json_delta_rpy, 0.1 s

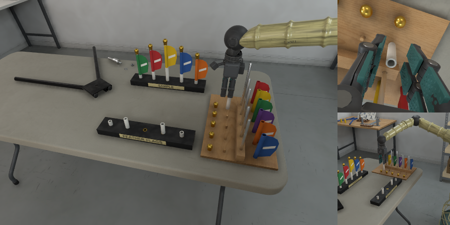R 792 -408 853, 0 0 -100, 75 -66 0, 34. Camera 235 129 1394, 68 -31 -66, -45 -89 -5

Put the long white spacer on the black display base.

{"arm": {"position": {"x": 0.0, "y": 0.2, "z": -7.1}}}
